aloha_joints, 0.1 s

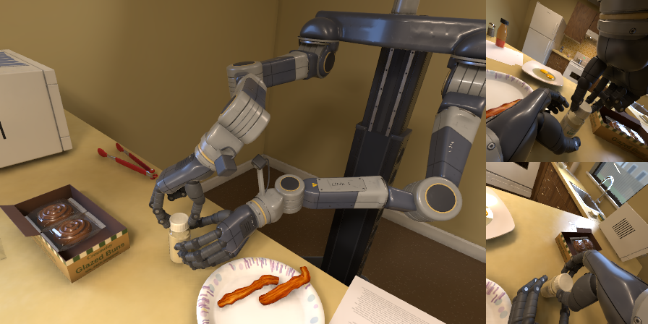R joints 2 84 -82 39 43 -86 85, 698 -114 1013, 0 -1 -100, 69 -72 0, 30, tips 16 24 124, 24 69 125, 6 70 125, -10 43 56, -22 42 51. L joints 1 46 -65 58 -34 -35 153, 687 -102 970, 56 -74 -38, -82 -56 -11, 62, tips 15 -8 124, 21 -85 125, 4 -85 125, -12 -86 121, -28 -88 109. Torso joints 634. Camera 964 262 1380, -68 -57 -46, -67 74 6
[0.010, 0.805, -1.131, 1.015, -0.598, -0.618, 2.665, 0.65, 0.015, -0.008, 0.124, 0.021, -0.085, 0.125, 0.004, -0.085, 0.125, -0.012, -0.086, 0.121, -0.028, -0.088, 0.109, 0.028, 1.461, -1.433, 0.684, 0.747, -1.502, 1.475, 0.32, 0.016, 0.024, 0.124, 0.024, 0.069, 0.125, 0.006, 0.070, 0.125, -0.010, 0.043, 0.056, -0.022, 0.042, 0.051, 0.634]

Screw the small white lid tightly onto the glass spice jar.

[0.010, 0.804, -1.131, 1.016, -0.599, -0.618, 2.664, 0.65, 0.015, -0.008, 0.124, 0.021, -0.085, 0.125, 0.004, -0.085, 0.125, -0.012, -0.086, 0.121, -0.028, -0.088, 0.109, 0.098, 1.452, -1.428, 0.793, 0.748, -1.454, 1.382, 0.16, 0.018, 0.053, 0.114, 0.022, 0.054, 0.121, 0.006, 0.056, 0.120, -0.010, 0.043, 0.056, -0.021, 0.042, 0.051, 0.634]
